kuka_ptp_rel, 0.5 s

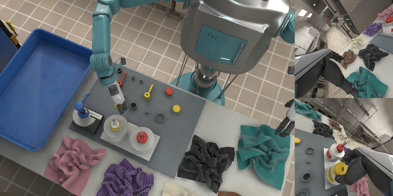R joints 90 58 -90 86 103 -53 -25, 540 -287 1106, -1 0 -100, 67 74 -1, 42, tips 15 19 124, 24 76 125, 7 76 125. L joints 85 80 -54 134 79 -89 52, 381 318 1243, 0 0 -100, -100 0 0, 96, tips 15 12 123, 21 -106 124, 4 -106 125. Torso joints 423. Base. Camera 868 -6 2198, -34 -16 -93, -43 90 0

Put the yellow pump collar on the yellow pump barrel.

R: PTP_REL {A1 1.46, A2 -20.32, A3 5.21, A4 -37.46, A5 11.16, A6 -15.90, A7 -28.04}
R: GRIP(27.3)
L: PTP_REL {A1 0.16, A2 -0.07, A3 0.11, A4 0.05, A5 0.13, A6 -0.21, A7 0.07}
